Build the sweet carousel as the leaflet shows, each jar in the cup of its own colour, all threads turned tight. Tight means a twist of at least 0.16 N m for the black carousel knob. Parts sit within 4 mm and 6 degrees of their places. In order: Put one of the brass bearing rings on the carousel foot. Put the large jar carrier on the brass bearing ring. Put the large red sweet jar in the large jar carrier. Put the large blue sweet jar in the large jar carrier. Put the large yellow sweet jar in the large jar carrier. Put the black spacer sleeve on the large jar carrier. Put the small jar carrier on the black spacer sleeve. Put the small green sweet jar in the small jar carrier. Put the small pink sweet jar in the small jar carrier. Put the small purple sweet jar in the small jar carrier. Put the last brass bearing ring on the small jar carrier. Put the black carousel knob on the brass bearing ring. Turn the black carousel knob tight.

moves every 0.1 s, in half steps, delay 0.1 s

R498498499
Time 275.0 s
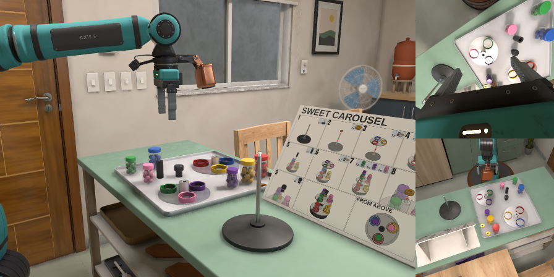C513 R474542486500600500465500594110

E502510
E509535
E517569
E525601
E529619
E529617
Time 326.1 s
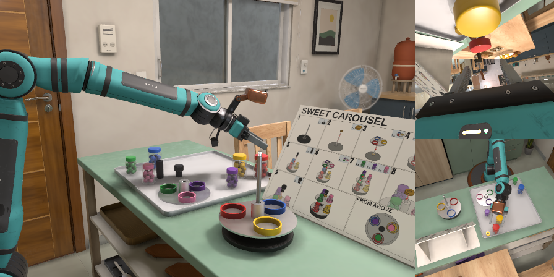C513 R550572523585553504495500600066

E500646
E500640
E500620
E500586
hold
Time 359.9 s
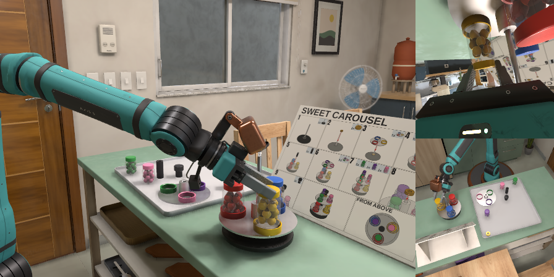C513 R537570413584553494507500600044

R498514502
R498508500
hold
hold
hold
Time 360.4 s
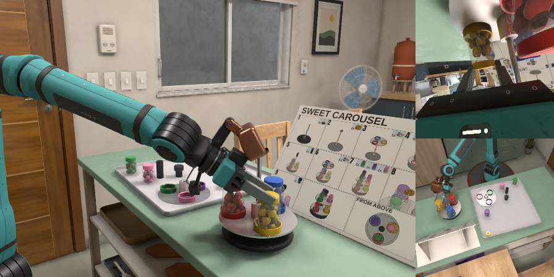C513 R537572413584553494507500600044

hold
R498498502500500500514
hold
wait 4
R484488501
R470480502
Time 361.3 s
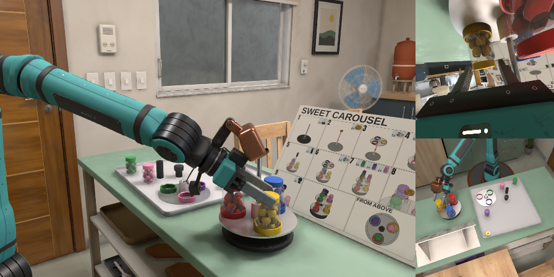C513 R537573414584553494507500600058

R444464506
R425452512498498500500
R408448533498492502500
R400450557498484502500
R399460587498478504500
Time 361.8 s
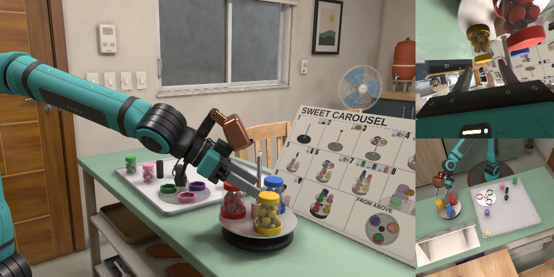C513 R529568415584553494507500600058

R403470608498474504500
R408478623500474504500
R411484630500474504486
R415488636500474504500
R416492639500474504500
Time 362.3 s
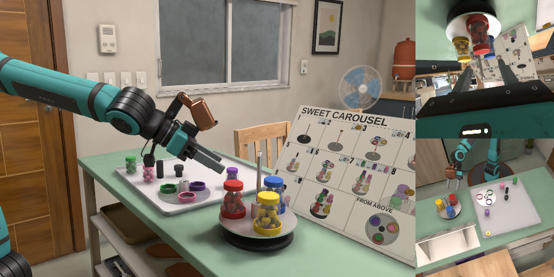C513 R509561435583555507491501600057

R419496641500474504500
R422500642499476504500
R422502642499476504500
R424506643499476504500
R425506642499474504500
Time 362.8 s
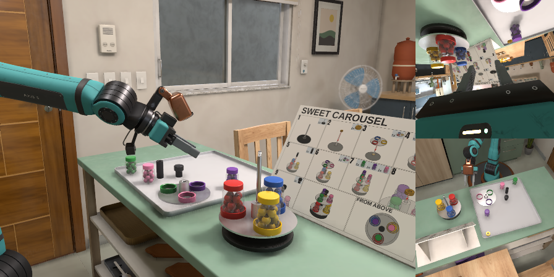C513 R494561461580557519476502597044

R426510643501474504500
R429512643501474504500
R428516644501474504500
R429520644500472504500
R430524644500472504500
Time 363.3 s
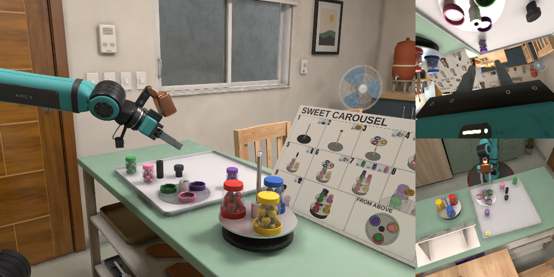C513 R480563488574559531461502592044

R432530640500472504500
R435536635500472504500
R444540617500474504500
R454544596500476504500
R467544569501480503500
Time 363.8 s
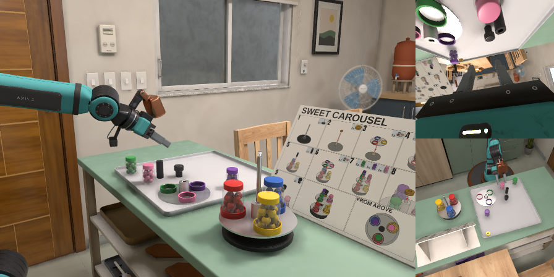C513 R468569514567561542445501584044

R478538546501484503500
R487528525
R493518512502494501500
hold
hold
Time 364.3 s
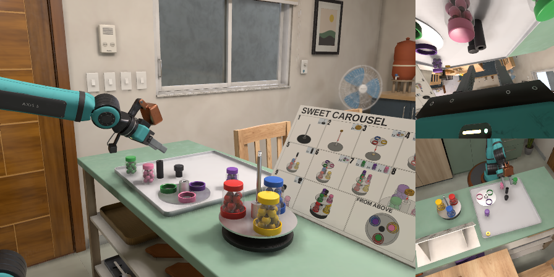C513 R463576524561563548438501578044

hold
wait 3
R500498497
hold
hold
hold
